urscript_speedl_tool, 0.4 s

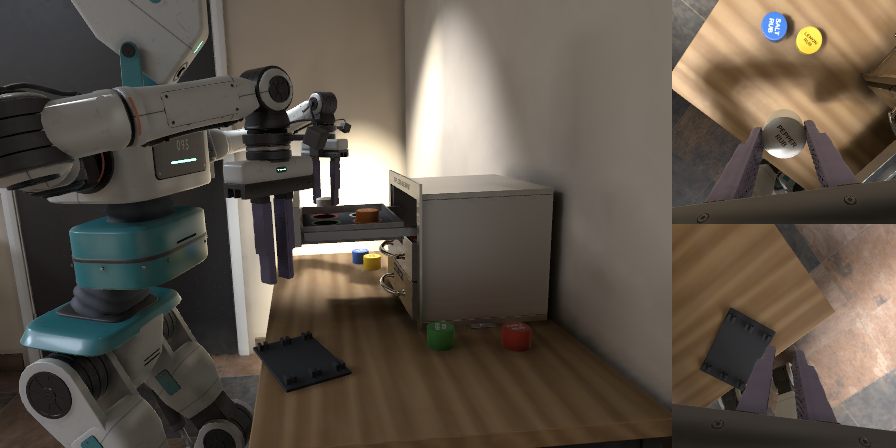R -94 208 689, 1 100 0, -67 0 -74, 22. L -35 200 1333, -1 100 1, 80 1 -60, 51. Base. Camera 417, -1 20 98, 100 4 0

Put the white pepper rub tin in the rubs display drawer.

speedl(in_tool([0.000, 0.000, 0.000, 0.00, 0.00, 0.00]), a=5) # right
rq_move(211) # right
speedl(in_tool([-0.102, 0.225, -0.120, 0.00, 0.00, -0.25]), a=5) # left
rq_move(166) # left
set_base([0.000, 0.000, 0.000])
